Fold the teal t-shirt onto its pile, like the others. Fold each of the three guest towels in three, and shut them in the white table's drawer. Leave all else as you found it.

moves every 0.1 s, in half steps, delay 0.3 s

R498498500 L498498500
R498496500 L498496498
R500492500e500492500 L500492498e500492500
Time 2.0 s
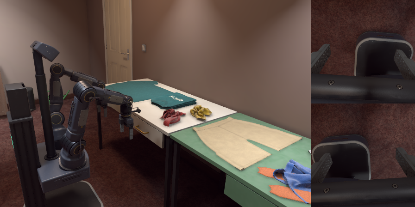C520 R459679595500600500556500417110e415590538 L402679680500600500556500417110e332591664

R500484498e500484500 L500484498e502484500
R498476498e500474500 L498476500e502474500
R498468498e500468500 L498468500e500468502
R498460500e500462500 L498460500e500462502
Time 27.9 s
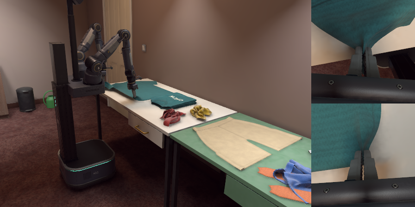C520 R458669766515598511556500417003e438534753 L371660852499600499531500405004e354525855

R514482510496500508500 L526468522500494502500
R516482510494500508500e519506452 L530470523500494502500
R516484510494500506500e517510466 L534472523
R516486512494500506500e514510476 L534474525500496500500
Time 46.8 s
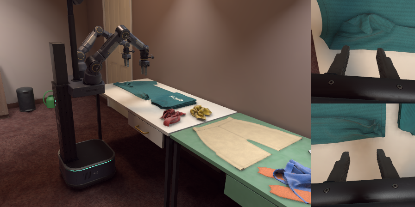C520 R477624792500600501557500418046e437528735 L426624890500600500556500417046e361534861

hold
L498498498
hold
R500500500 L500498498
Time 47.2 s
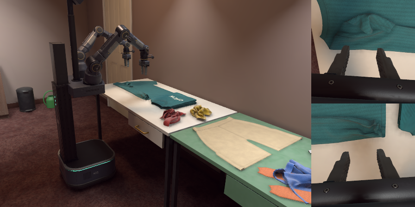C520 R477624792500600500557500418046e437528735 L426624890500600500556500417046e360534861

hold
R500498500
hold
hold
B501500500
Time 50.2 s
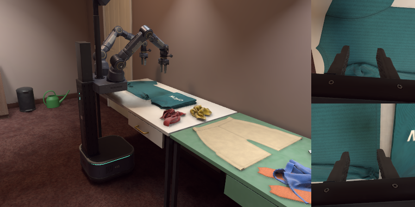C520 R523624818500600500563500423046e483529761 L471624917501600500556500417046e405535887

R512506500500474500500 L510506510504500494500
R512506500500472498500 L512508512504500494500
R514508502500472498500 L512510512504500496500
R514512502500472500500 L512510512504500494497
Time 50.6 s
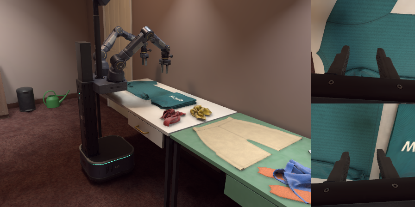C520 R526625818499600500575500434046e485531761 L473625919504600503556500417046e405535887

R514514502500472500500 L514512514504500494500
R514514502502470500500 L514514514504500494500
R516518500500470500500 L514518514504500494500
R516520500500468500497 L516520514504500494500
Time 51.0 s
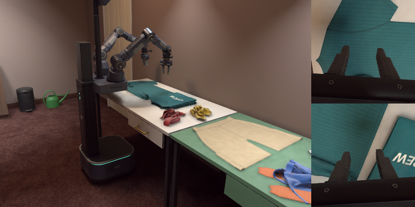C520 R529628819500600500588500452043e487534761 L476628922508600506556500417046e406537888

R514520504500468500500 L516520514504500494500
R516522502500468498500 L516522516506500494500
R516524502500468498500 L516524516506500494500
R516526502500468500497 L518528514504500494500
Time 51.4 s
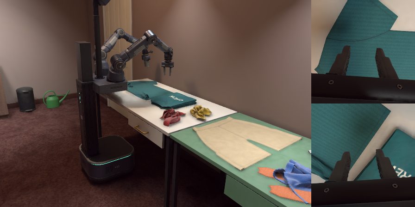C520 R533632820499600500597501477043e492540762 L481633926513599509556500417043e409541890

R516528504500468500500 L520528516504500492500
R516530504500468500500 L518528516504500492500
R516530502502468500500 L518530514504500494500
R516530502502470500500 L518530514506500494497
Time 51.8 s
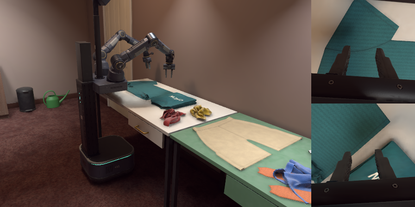C520 R537637820500600500600500499039e495544763 L484638929517598512556500417043e412545891

R516532504500470498497 L518532514506500494497
R516534504500470498500 L518532516504500494500
R514534504500470500500 L518534516504500494500
R514534502500470500500 L518534514504500494500
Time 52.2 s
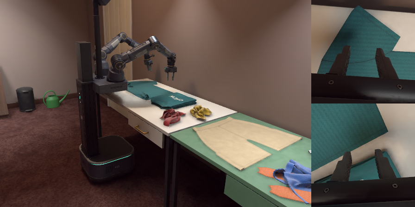C520 R541645821499600500597500526036e499552765 L489646933522596515556500417042e415552893

R514534502500472500500 L516532512504500494500
R514534504500474500500 L518532512504500494500
R514538504500482498500 L516538512
R512542502500490498500 L516542512502500498500
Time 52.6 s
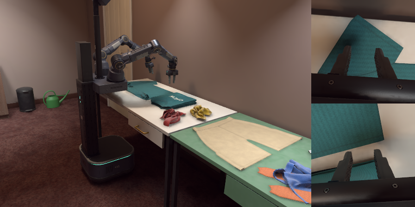C520 R545653822499600500588501547036e502560767 L494653936526595518556500417040e419559894

R512550502 L516546510
R510558502 L516554510
R510560504e508558512 L514556510
R510554504 L510550510
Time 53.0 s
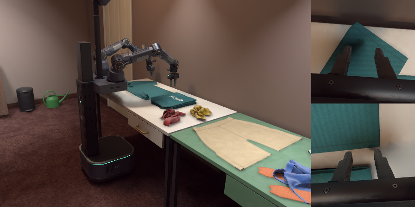C520 R548662823500600500582500558036e504568769 L498662939528594519556500417040e423569895

R504532500 L506528504
hold
L498496498
hold
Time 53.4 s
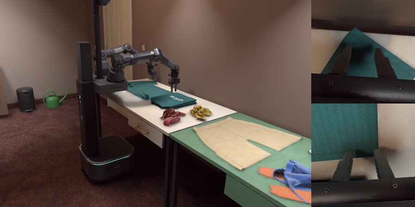C520 R550675824500600500582501557036e505578772 L501674941528594519556500417040e426581895

L498500500
R498504498 L502504502
R498510498 L504510506
R498514498 L506512506
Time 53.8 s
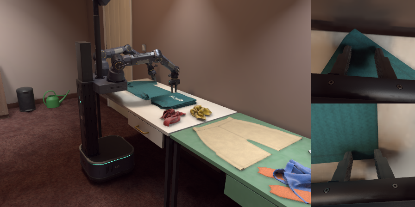C520 R550675823500600500582500557036e505578772 L501674941528594519556500417040e426581895

R496512498 L506512508
R496512498 L504512508
R496510498 L502512506
R496508498 L500510504
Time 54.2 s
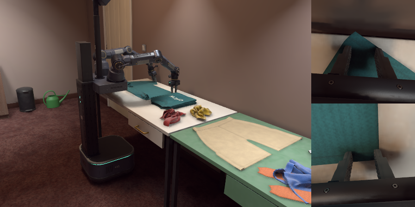C520 R550677823500600500582500557036e506579772 L503676943528594519556500417040e427585894

L498508500
R498506500
L496506498
R496504498
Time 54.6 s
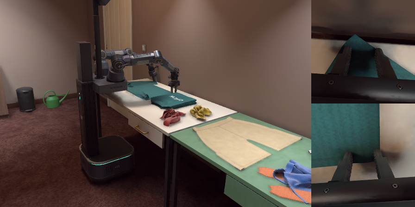C520 R550679823500600500582500557036e506580772 L504678944529594519556500417040e428590894

hold
L496504498
R496504498502500500490 L496504498500500500490
R494502498502500500490 L496504498500500500490
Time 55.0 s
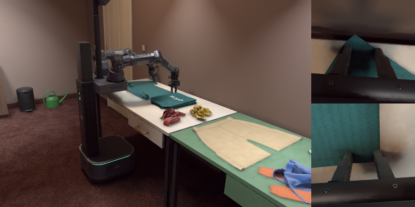C520 R550679823500600500582500557036e506580772 L504678944528594519556500417040e428590894

R492502496500500500490 L496504498500500500490
R494504496500500500492
R492504494500498500490
R490502494500498500490 L496504496500500500490
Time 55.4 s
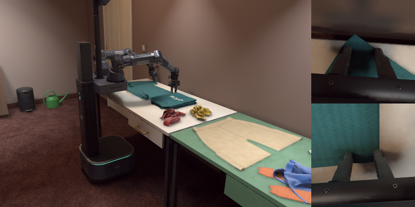C520 R550679823500600500582500557026e506579772 L504678944529594519556500417040e428589894

R492502494500500500492 L496506496500500500490
R492504494 L496506498500500502490
R492504496500500500495 L496504496500500502490
R490504494 L496504496500500500495
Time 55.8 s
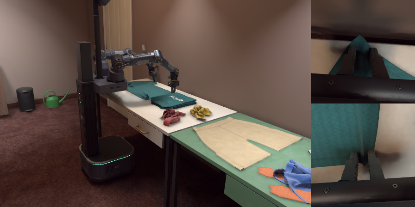C520 R549679822500600500582500558016e506579771 L504678944529594520556500417020e428589894

L496506498500500500495
R492504496 L496506498500500500495
hold
hold
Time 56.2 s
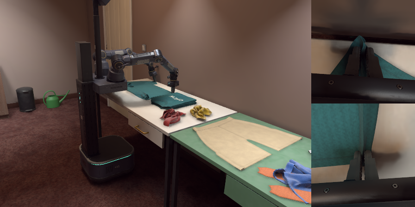C520 R548679822501600500582499558005e506577770 L504678944529594520556500417011e428589894

hold
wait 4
R496496496500500502500 L492492494498500502500
R496490494 L488480490
R496486494 L486470490498500502500
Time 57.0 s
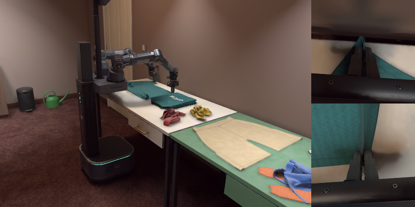C520 R547679821501600500582499558004e506577770 L504678944529594520556500417004e428589894

R494484494 L484464490498500502500
R494486496 L484462488498500502500
R496488496 L484462486498500502500
R494488496 L480466486498500502500
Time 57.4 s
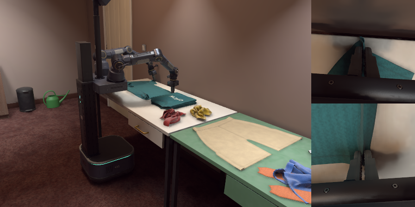C520 R547676820500600500582500558004e506575768 L502673943527595518556500417004e426581895

R494488496 L478468484498500502500
R494488494502500496500 L474466482
R492488494504500494500 L472466481
R490488492506500494500 L468466479
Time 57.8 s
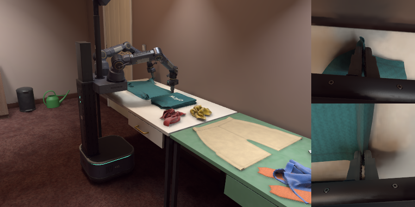C520 R546674820500600500582500558004e505573768 L498666940526595517556500417004e424573895

R490488492506500494500 L464468477
R488488492504502494500 L462472475
R488490492504500494500 L462478475
R488492492504500492500 L462484475
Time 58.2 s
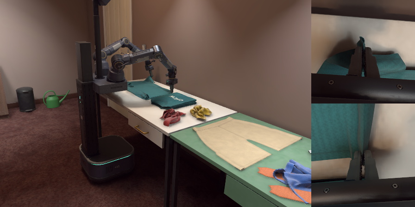C520 R544672818504600504582495558004e505567764 L491658936526595517556500417004e418559895

R488492492506500492500 L462488473502500498500
R488492492506500492500 L460490473504500496500
R488494490506500490500 L458492473504500496500
R488494492508500490500 L457494471504500494500
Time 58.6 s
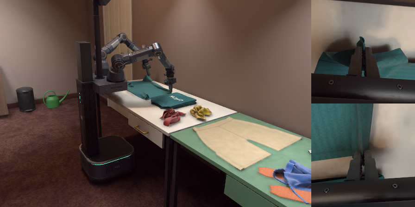C520 R542670817510599507581488557004e503562762 L483655930526595518556500417004e413549893

R486494492508500490500 L455494471504500494500
R486496490506500490500 L455494471504500494500
R488496490506500490500 L457496471504500494500
R488498490508500490500 L457500471504500494500
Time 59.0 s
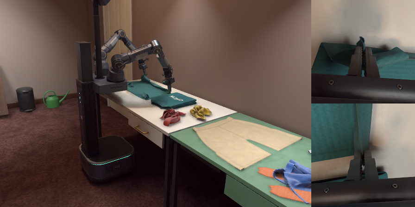C520 R539669815517598512580479556004e502556760 L473653924530593521556500417004e408540889

R488498492508500488500 L460502473504500494500
R486500490508500488500 L460504473506500492500
R486504492508500488500 L462510475506500492500
R484514494506500490500e465480583 L464512477506500492500
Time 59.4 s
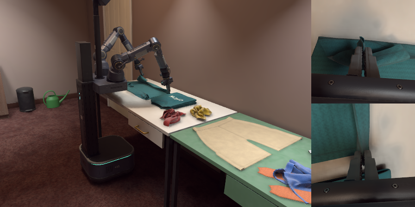C520 R537669813525595517578470555004e499551762 L464653918535591523556500417004e407534884

R486510494506500492500e444480621 L468512479506500492500
R482504492506500494500e428488637 L466514479506500492500
R486500490506500492500e426506629 L466516479506500492500
R492500488508500488500e436522609 L464516477506500492500e538516479
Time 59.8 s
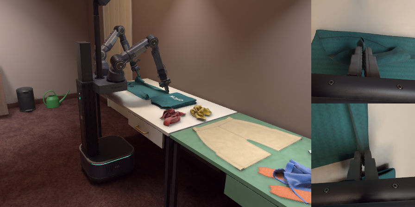C520 R534671812531592522576462553004e490545779 L457656913541587527556500417004e412532877

R498496490508500486500e453528579 L466516477506500492500e536520483
R496500492508500486500 L468516477506500492500
R494504494508500488500 L468518481506500492500
R494506492508502488500 L472516481506500494500
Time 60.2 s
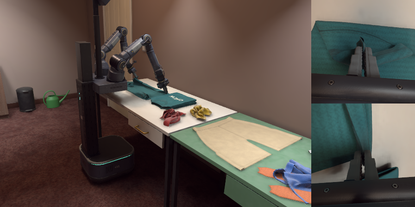C520 R532671810538588527572453551004e477548802 L449659908546583531556500417004e419534873

R492508492508500490500 L472518481506500494500
R492506492506500490500 L474518482504500494500
R492506494506500490500 L474518484504500494500
R492506494506500490500 L476518484504500494500
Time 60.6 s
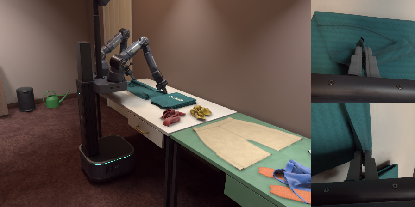C520 R530672809546583532568444548004e472555811 L443663904551579534556500417004e425540873

R492506494506500492500 L478518484504500494500
R494504496506500494500 L482514488504500496500
L492504494
hold
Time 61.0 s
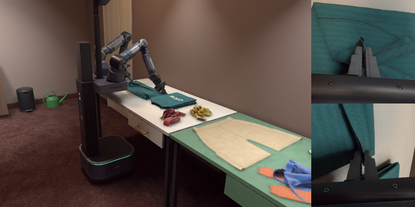C520 R529674808551579535564438545004e470559815 L438667901554576536556500417004e428546875

hold
hold
hold
hold
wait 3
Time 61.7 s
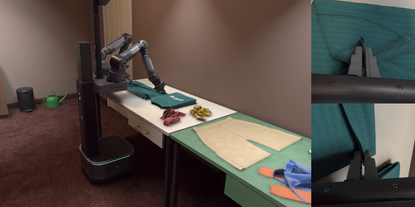C520 R529674808552577536563436544004e470562816 L437668901555575537556500417004e429550877

R496500496502500496500 L492498494
R492500494504500494500 L484498490
R490500492504500494500 L478500488500500498500
R490500490504500494500 L476500486
R490500492504500492500 L476498486e504512504
R488502492504500492500 L476498486
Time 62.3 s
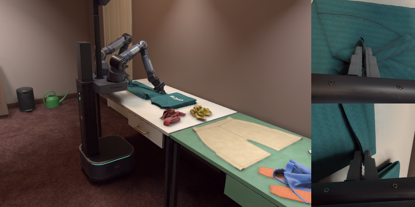C520 R527674807555575538561434543004e469564818 L434668899555575537556500417004e429552878

R488502490506500492500 L476498486
R490500490506500492500 L476498486
R490500492504500494500 L480498488
R492500494504500494500 L482498488
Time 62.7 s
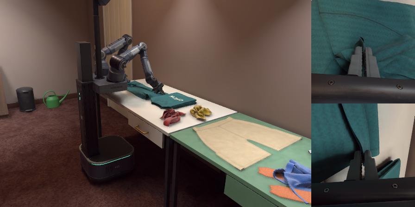C520 R525675806559570540557429541004e469569819 L429668896555575537556500417004e430554880

R494500496 L488500492
hold
hold
R500498498
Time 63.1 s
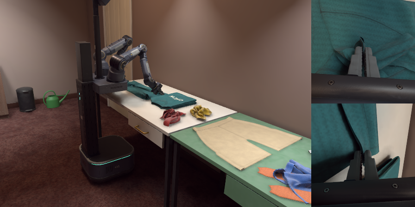C520 R524675805562567542554426539004e468572820 L425668894555574537556500417004e429556881

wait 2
R502494500500500500510 L498498500500500500514
R506490504500500500521 L498498500500500500534
R504486502 L498496498
R498484498500500500528 L498490498500500500535
R486474490494500508500 L492472494496500506500
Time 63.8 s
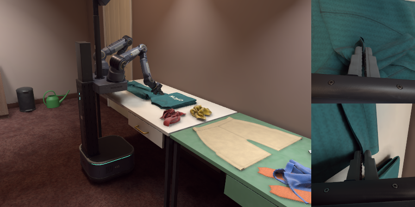C520 R524675805561567542554426539004e468571820 L425668894555574537556500417004e429556881

R472464481490502516519e482436488 L486454490492500512500
R464458475490506518500 L484442486492500512500
R462454473492510518500 L482438486492500512500
R464454475496516518500 L484442488492500514500
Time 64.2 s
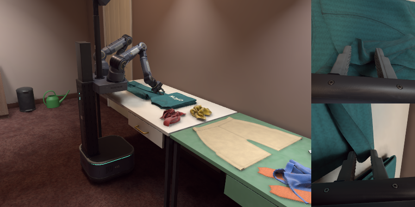C520 R523671804560569540556428540031e467566819 L425666894554576536556500417040e428552880

R466454477498522518500 L486448490492500512500e423410449
R466454481500526516500 L486450490492500512500
R464452483500528516500 L486448490492500512500
R460454485500526518500 L484446490492498512500
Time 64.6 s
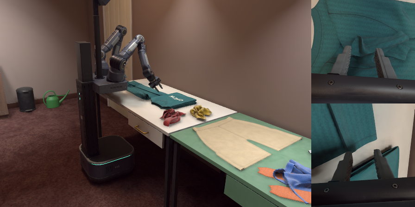C520 R515660799552580531570440537036e461543811 L421652891545584531556500417040e410524868

R460454487500526518500 L486448490492500512500
R460454489500528516500 L486450490492500512500
R458452493500528516500 L486452490490500512500
R456454495500528518500 L486454490490500512500
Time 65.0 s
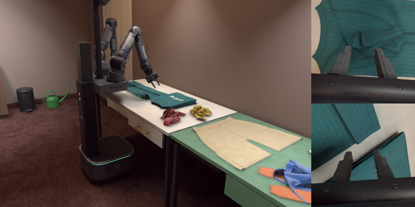C520 R506650795546586521584450521036e453525797 L418640889538589526556500417040e384510859

R456454497500528518503 L486454492492500514500
R458456499498526518500 L486456490492500514500
R458458503498526518500 L488458490492500512500
R456458505500528518500 L488462492492500512500
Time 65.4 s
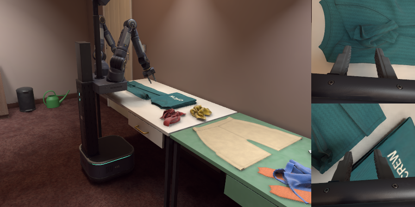C520 R497639794538592513592461502036e445512778 L415630888529594519556500417040e358509857

R456456509500528518500 L488464492490500512500
R460460511500526516500 L488468492492500512500
R460462513500526516500 L490472492492500512500
R462464515500524516500 L492476494492500512500
